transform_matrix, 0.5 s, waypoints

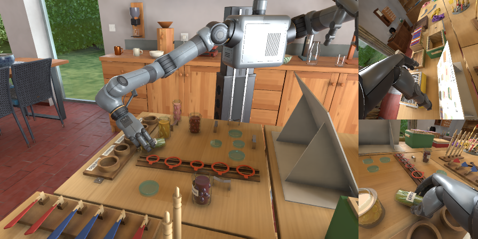R 399 -605 30, -11 46 -88, 98 21 -1, 33, tips 17 20 123, 26 70 124, 6 71 124, -13 42 57. L 588 -44 384, 0 0 -100, -100 0 0, 96, tips 17 13 122, 29 -106 123, 6 -107 125, -18 -107 121. Base. Camera 1136 -672 458, -88 22 -41, 25 97 0
right matrix: -0.186 0.977 -0.107 0.399 0.863 0.214 0.457 -0.605 0.469 -0.008 -0.883 0.030; gripper: 0.033; thumb: 0.017 0.020 0.123; index: 0.026 0.070 0.124; middle: 0.006 0.071 0.124; ring: -0.013 0.042 0.057
left matrix: 0.000 -1.000 0.001 0.588 -1.000 0.000 0.000 -0.044 0.000 -0.001 -1.000 0.384; gripper: 0.096; thumb: 0.017 0.013 0.122; index: 0.029 -0.106 0.123; middle: 0.006 -0.107 0.125; ring: -0.018 -0.107 0.121
base: 0.000 0.000 0.000

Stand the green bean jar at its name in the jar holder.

right matrix: -0.162 0.985 -0.055 0.400 0.945 0.171 0.279 -0.597 0.284 -0.007 -0.959 0.113; gripper: 0.018; thumb: 0.020 0.049 0.115; index: 0.025 0.056 0.120; middle: 0.006 0.057 0.120; ring: -0.013 0.041 0.057
left matrix: 0.000 -1.000 0.001 0.589 -1.000 0.000 0.000 -0.044 0.000 -0.001 -1.000 0.384
